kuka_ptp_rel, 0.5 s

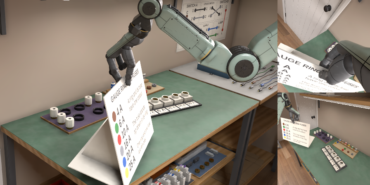R joints -37 39 85 -9 -104 19, 608 385 303, -25 -7 -97, 94 23 -26, 0, tips 18 46 148, 29 60 150, 11 64 149, -13 52 68. Torso joints 824. Base. Camera -92 1239 723, 55 -74 -38, -78 -62 8

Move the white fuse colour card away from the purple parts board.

PTP_REL {A1 -3.45, A2 3.45, A3 -6.92, A4 4.12, A5 4.54, A6 -9.41}
GRIP(0.5)
SET_middle({middle_x -0.5, middle_y -1.0, middle_z -0.8})
